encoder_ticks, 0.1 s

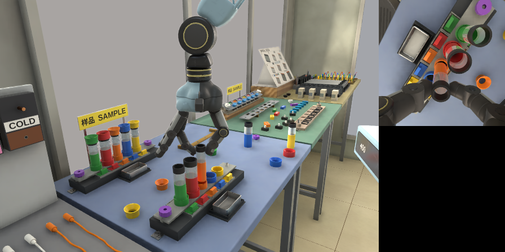R joints 1 17 4 124 -2 38 -6, 575 15 155, 2 0 -100, 99 16 2, 19, tips 0 -24 175, 30 103 173, 0 19 177, -30 106 172. Torso joints 505. Base. Camera 428 648 426, 25 -92 -31, -97 -25 -4
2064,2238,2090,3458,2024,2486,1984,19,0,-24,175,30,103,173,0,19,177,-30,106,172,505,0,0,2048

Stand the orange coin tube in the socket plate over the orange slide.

2065,2243,2090,3455,2025,2484,1983,5,0,-3,167,30,109,169,0,-14,162,-30,109,169,505,0,0,2048
